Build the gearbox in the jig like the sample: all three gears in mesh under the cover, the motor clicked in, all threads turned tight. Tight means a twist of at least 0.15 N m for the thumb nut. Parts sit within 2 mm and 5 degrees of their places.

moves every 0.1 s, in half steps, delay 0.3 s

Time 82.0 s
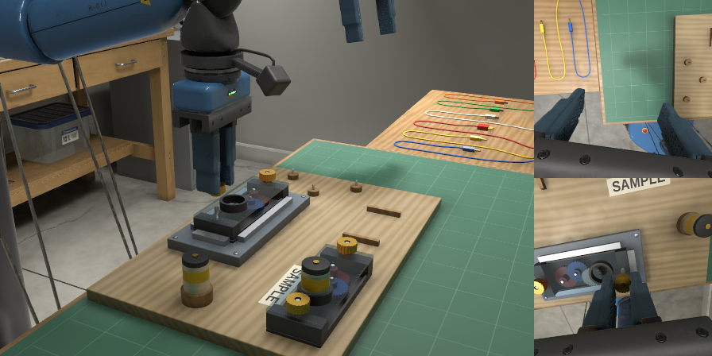C521 R483567418500600501454500411022e408520440 L543535510518598488434503425094e461508536

R500512500
hold
hold
hold
R498504500
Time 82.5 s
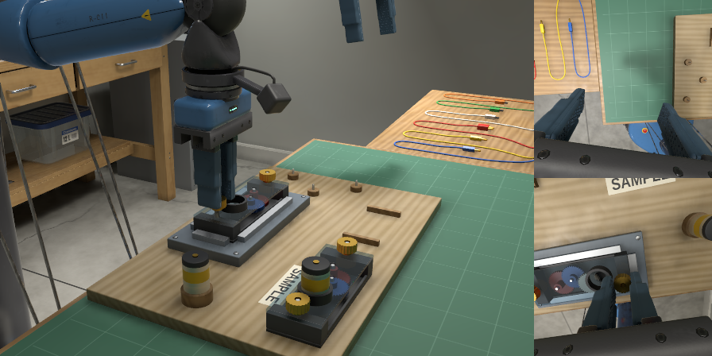C521 R483571418500600501454500411022e407520440 L543535510518598488434503425094e461508536

R498508500
R500506500
R500504500500504498500
R500502500500528498500
R500500500498556500500
R500500500500582500500
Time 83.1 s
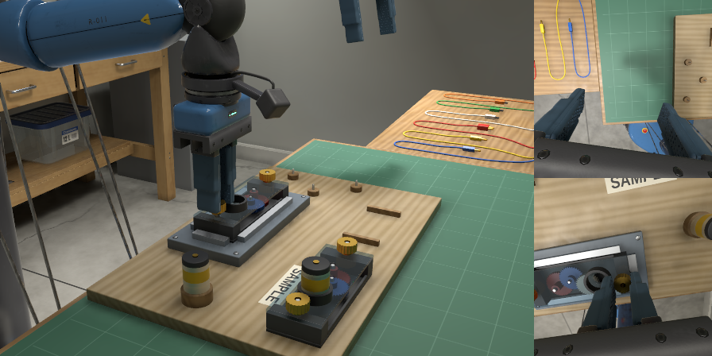C521 R483573418500600501454500411022e407520440 L543535510518598488434503425094e461508536

R500500500500600500500
R500500500500608500500
R500500500500610500500
R500500500500610500500
R500500500500610500500
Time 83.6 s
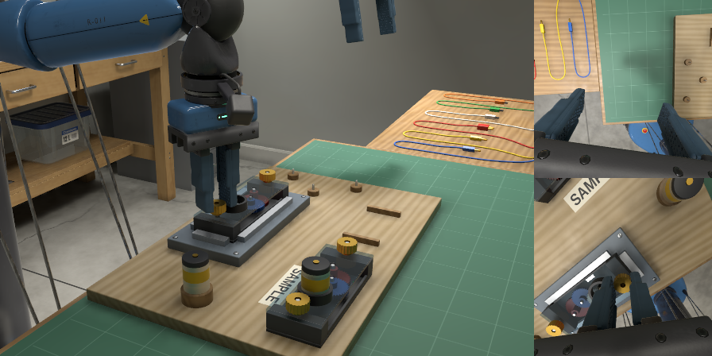C521 R483573418500600500412500452022e406520441 L543535510518598488434503425094e461508536

R500500500500610500500
R500500500502610500500
R500500500502610500500
R500500500500610500500
R500500500500610500500
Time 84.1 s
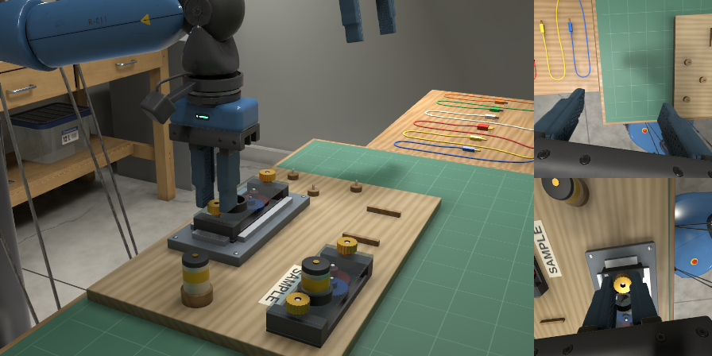C521 R483573418500600500410501543022e407520440 L543535510518598488434503425094e461508536

R500500500500610500500
R500500500500610500500
R500500500500610500500
R500500500500610500500
R500500500500610500500
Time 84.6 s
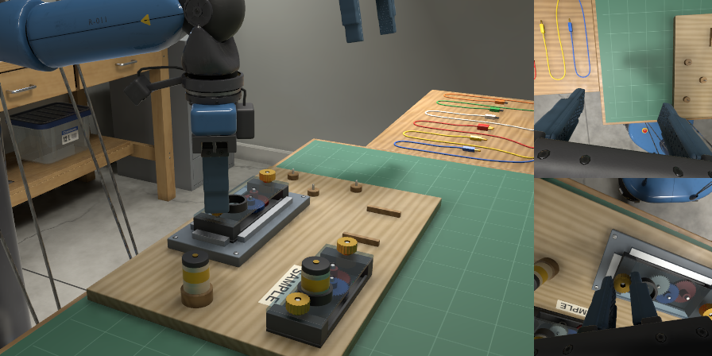C521 R483573418500600500502500600022e407520440 L543535510518598488434503425094e461508536

R500500500500610500500
R500500500500610500500
R500500500500610500500
R500500500500610500500
R500500502500610500500
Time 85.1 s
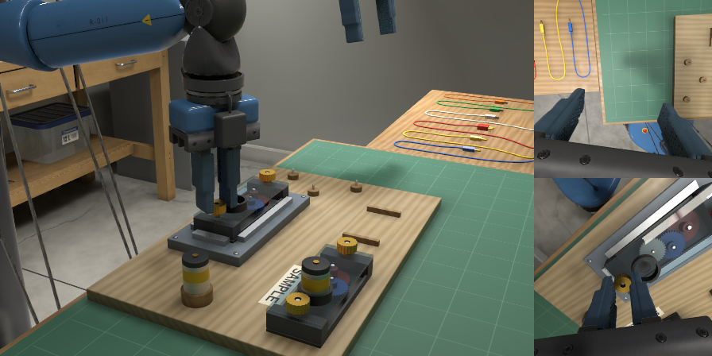C521 R483573418500600500588500548022e407520440 L543535510518598488434503425094e461508536

R500500502500608498500
R500500500500596498500
R500500500500578500510
R500500500500548500508
R500500500500520500500
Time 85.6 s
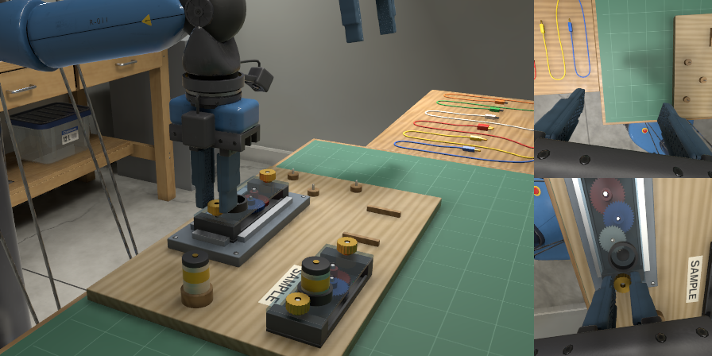C521 R483573418500600500586500448022e407520440 L543535510518598488434503425094e461508536

R500500500500506500500
hold
hold
hold
hold
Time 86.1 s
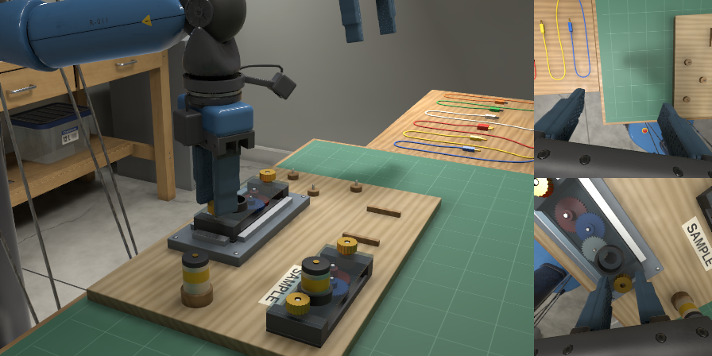C521 R483573418500600500559500419032e407520440 L543535510518598488434503425094e461508536

hold
hold
R500498500500472500500
R500498500500440500500
R500498500500416500500
R498498500500398500500
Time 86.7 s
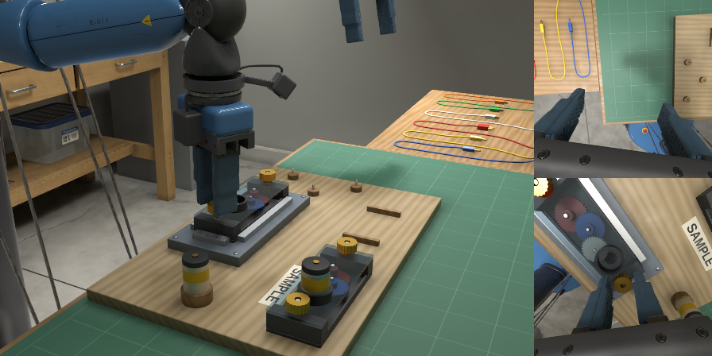C521 R483573418500600500561500421030e407520440 L543535510518598488434503425094e461508536

R498498500500390500500
R500500500500388500500
R500500500500390500500
R500500500500390500500
R500500500500390500500
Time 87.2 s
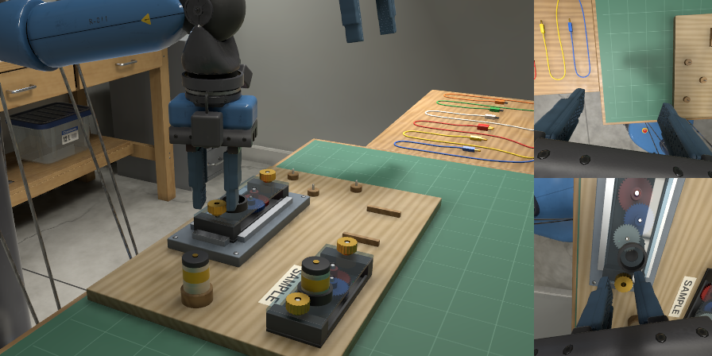C521 R483573418500600500600500498030e407520440 L543535510518598488434503425094e461508536

R500500500500388500500
R500498500500388500500
R500498500500388500500
R498500500500390500500
R498500500500390500500
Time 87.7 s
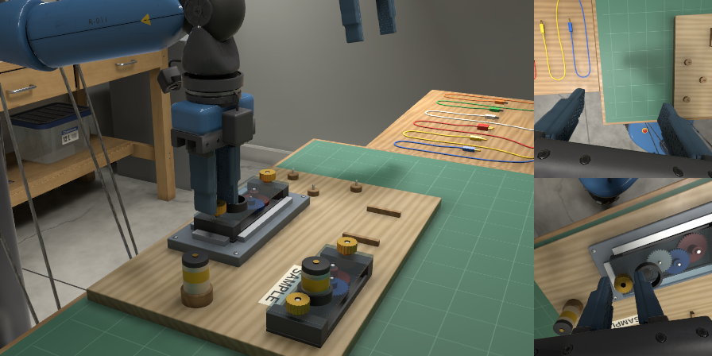C521 R483573418500600500550500586030e407520440 L543535510518598488434503425094e461508536

R500500500500388500500
R500500500500388500500
R500500500500388500500
R500498500500388500500
R500498500498388500500
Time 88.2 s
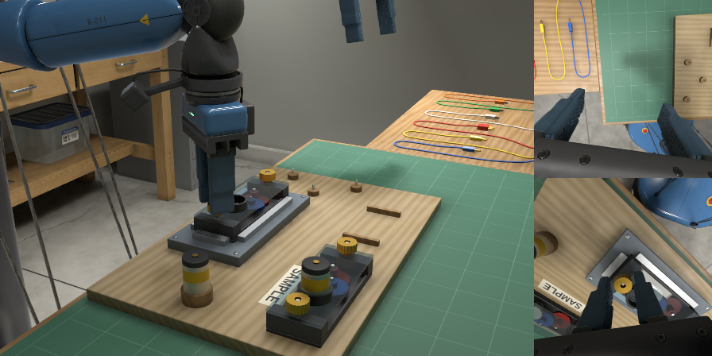C521 R483573418500600500449500586030e407520441 L543535510518598488434503425094e461508536

R500500500498390500500
R500500500500390500500
R500500500500390500500
R500500500500388500500
R498500500500390500500
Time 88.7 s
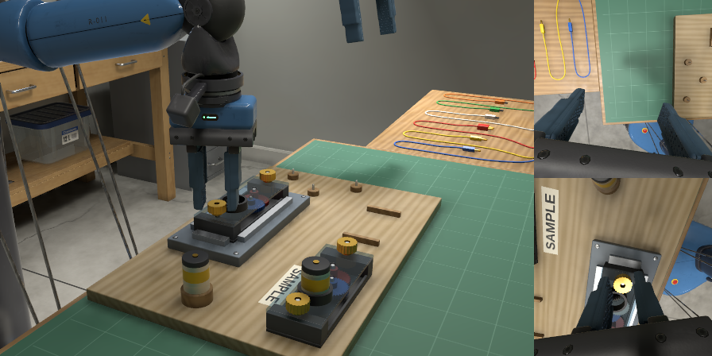C521 R483573418500600500400500498030e407520440 L543535510518598488434503425094e461508536

R500498500500408500500
R500498500500430500483
R500500500500460500500
hold
hold
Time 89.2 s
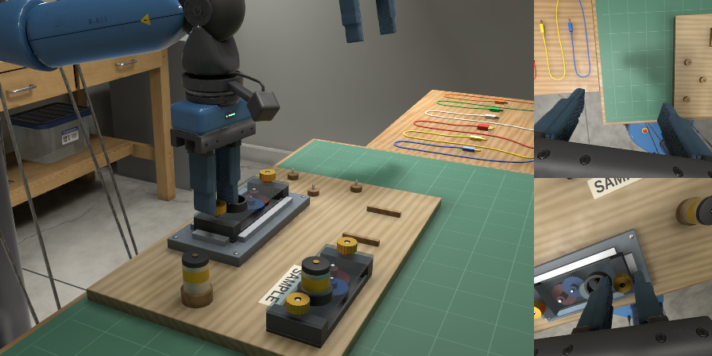C521 R483573418500600500444500417030e407520440 L543535510518598488434503425094e461508536

R498498500500500500500
hold
R500500500500504500500
R500500500500528500500
R500498500500556500500
R500498500500582500500
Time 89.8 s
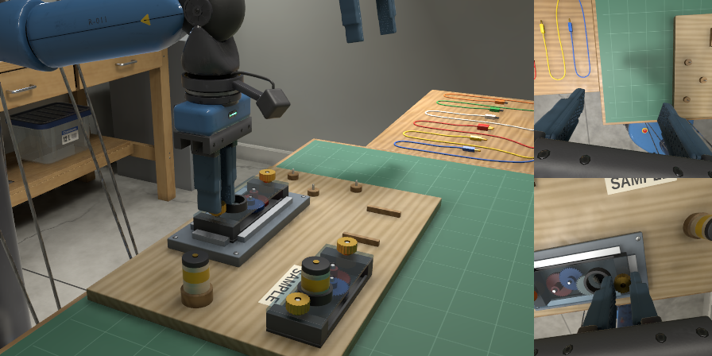C521 R483573418500600500454500411021e407520440 L543535510518598488434503425094e461508536

R500500500500602500500
R500500500500608500500
R500500500500610500500
R500500500500610500500
R500500500500610500500
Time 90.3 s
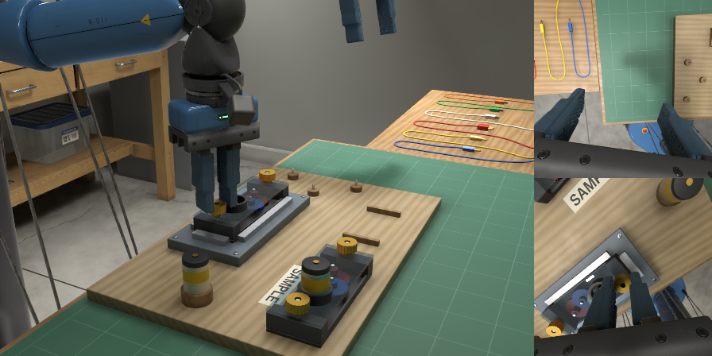C521 R483573418500600500412500452021e407520440 L543535510518598488434503425094e461508536

R500500500500610500500
R500500500500610500500
R500500500500610500500
R500500500500610500500
R500500500500610500500
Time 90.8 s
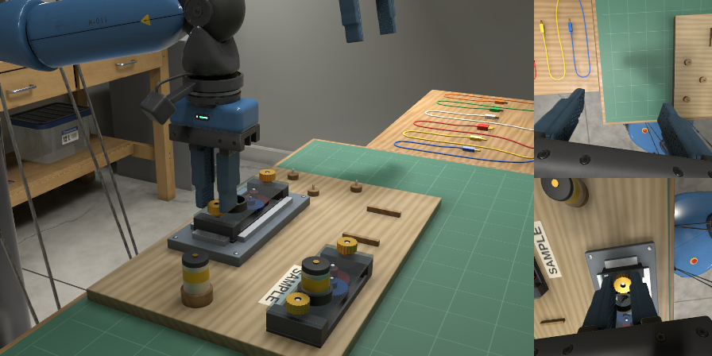C521 R483573418500600500415500552021e407520440 L543535510518598488434503425094e461508536

R500500500500610500500
R500500500500610500500
R500500500500610500500
R500500500500610500500
R500500500500610500500
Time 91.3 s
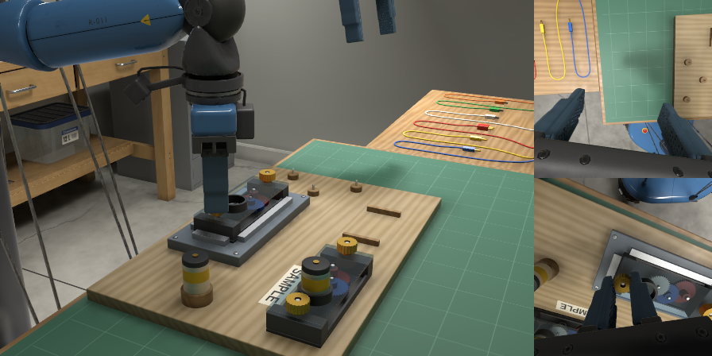C521 R483573418500600500503500600021e407520440 L543535510518598488434503425094e461508536

R500500500500610500500
R500500500500610500500
R500500500500610500500
R500500500500610500500
R500500500500610500500
